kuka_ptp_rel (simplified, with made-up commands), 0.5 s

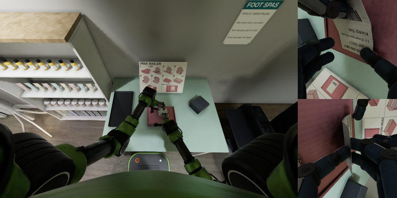R joints -26 -22 110 -6 -73 25, 434 -116 127, 82 2 -57, 57 2 82, 0, tips 0 -3 143, 12 8 145, -12 7 146. L joints -28 15 77 0 -92 -65, 497 -93 132, -3 -64 -77, 4 77 -64, 36, tips 0 27 145, 12 -26 146, -12 -26 146. Torso joints 787. Base. Head 0 60. Camera 99 -1 976, 50 0 -87, 0 -100 0

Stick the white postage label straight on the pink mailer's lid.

R: PTP_REL {A1 -0.67, A2 -0.40, A3 -2.87, A4 -0.31, A5 3.17, A6 1.11}
R: SET_index({index_x 0.0, index_y -0.3, index_z -1.1})
L: PTP_REL {A1 -2.86, A2 2.60, A3 -5.18, A4 -0.02, A5 2.57, A6 2.87}
L: GRIP(36.6)
